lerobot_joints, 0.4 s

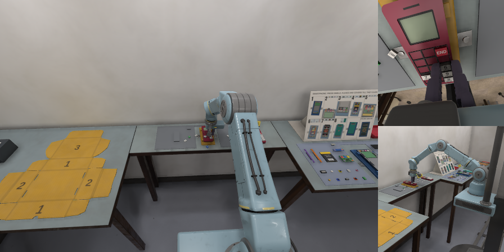R joints 0 60 4 73 -20 56 -8, 694 24 846, 0 -1 -100, -1 -100 1, 15. Torso joints 543. Camera 20 180 1536, 73 -3 -68, -5 -100 0
{"j1.pos": 0.0, "j2.pos": 59.8, "j3.pos": 4.4, "j4.pos": 72.6, "j5.pos": -20.4, "j6.pos": 55.7, "j7.pos": -8.3, "grip.pos": 21, "t1.pos": 542.8}

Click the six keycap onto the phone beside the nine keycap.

{"j1.pos": 0.2, "j2.pos": 59.5, "j3.pos": 4.7, "j4.pos": 72.5, "j5.pos": -20.4, "j6.pos": 56.8, "j7.pos": -9.0, "grip.pos": 39, "t1.pos": 541.8}
